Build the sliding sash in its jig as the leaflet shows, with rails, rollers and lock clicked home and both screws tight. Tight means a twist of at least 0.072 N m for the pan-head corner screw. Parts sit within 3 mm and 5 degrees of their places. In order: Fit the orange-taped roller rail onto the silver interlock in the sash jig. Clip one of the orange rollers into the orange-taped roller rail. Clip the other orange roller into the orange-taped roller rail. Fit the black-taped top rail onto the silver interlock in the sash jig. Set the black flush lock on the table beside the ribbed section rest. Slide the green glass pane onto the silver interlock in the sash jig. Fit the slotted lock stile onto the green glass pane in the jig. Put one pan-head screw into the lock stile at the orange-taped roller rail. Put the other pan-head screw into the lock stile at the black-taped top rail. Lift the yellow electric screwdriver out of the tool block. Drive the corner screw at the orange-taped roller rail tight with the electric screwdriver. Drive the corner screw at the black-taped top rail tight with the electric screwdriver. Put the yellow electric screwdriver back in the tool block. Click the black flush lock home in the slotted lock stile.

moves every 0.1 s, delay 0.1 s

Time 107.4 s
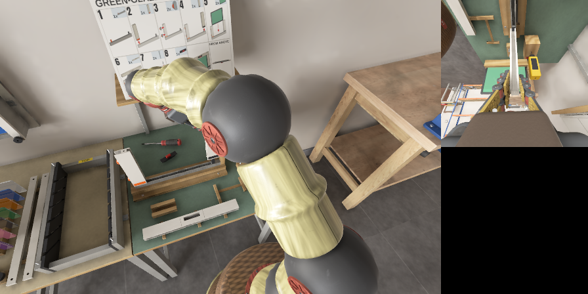C551 R487641391560577520466502594018e507547301 E481552

R505502502500501500500
R508506503
R506509502
R502510500
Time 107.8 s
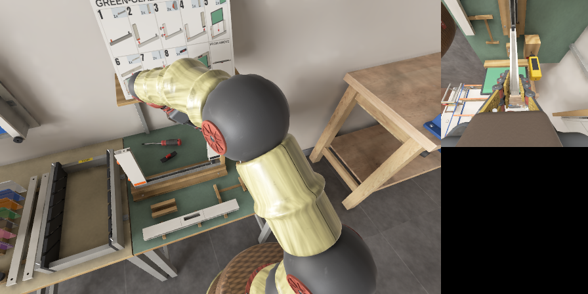C551 R488643392561577520467502594018e507548302 E481552

R501514499
R501517499
R502517499
R501515499
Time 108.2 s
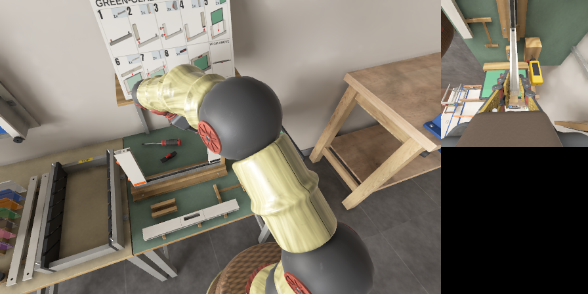C551 R488650392561577520467502594018e506550304 E481552

R502513499
R502514498
R502515499500500501500
R502513500
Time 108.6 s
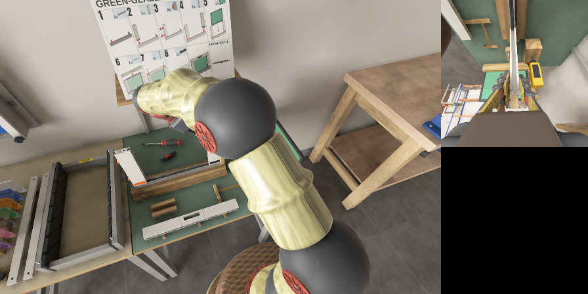C551 R488652393562576521467501594018e504551307 E481552

R502509500
R502503500
R503499499
R503496498
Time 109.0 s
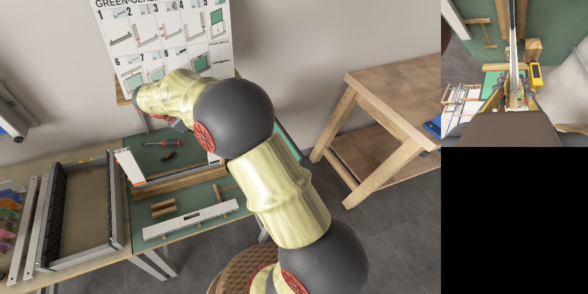C551 R488652393562576520467502594018e504551307 E481552

hold
R502495498
hold
hold
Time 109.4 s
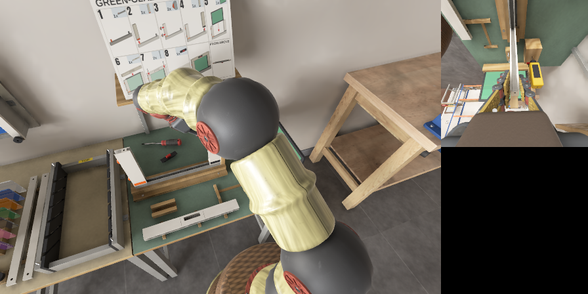C551 R488652392561576520467501594018e505550305 E481552

hold
R502498499
R503499499500499501522
hold
R502499500
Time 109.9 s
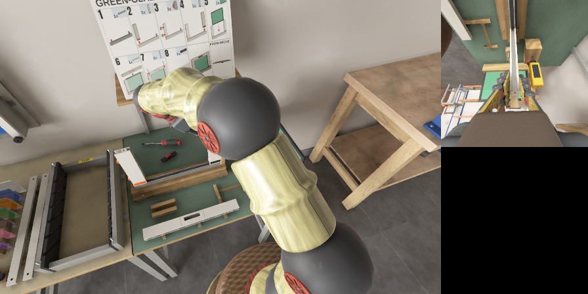C551 R489652392561577521467501594018e506550304 E481552

hold
hold
hold
hold
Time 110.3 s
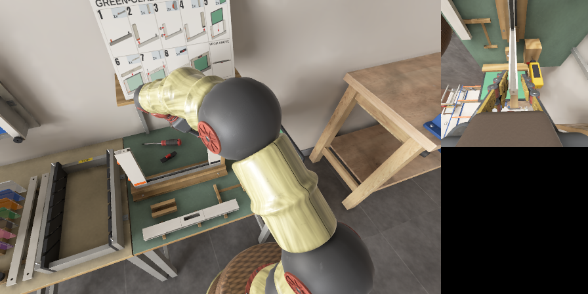C551 R489652392560577521466501594036e506550304 E481552

hold
R501497499
R495490497
R488483495
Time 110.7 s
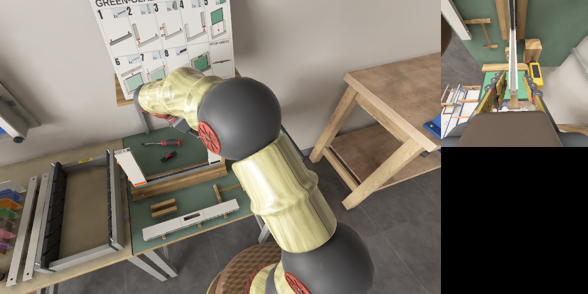C551 R488652392561577521466501594040e506550304 E481552

R484479493
R482480492499500501500
R480491492498498502500
R478505493496496504493
